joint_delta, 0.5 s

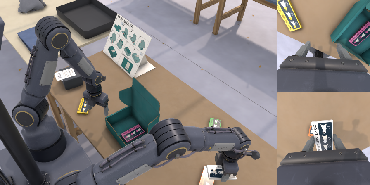R joints 7 54 -17 62 -7 61 24, 598 -360 126, 0 0 -100, -60 -80 0, 57. L joints -36 36 -48 129 15 25 11, 345 223 117, 0 -1 -100, 49 -87 1, 85. Torso joints 575. Base. Camera 31 -587 1098, 40 58 -71, 82 -57 0

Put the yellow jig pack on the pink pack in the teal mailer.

R500499500501500500500495 L750455474434506522419500 B500500500
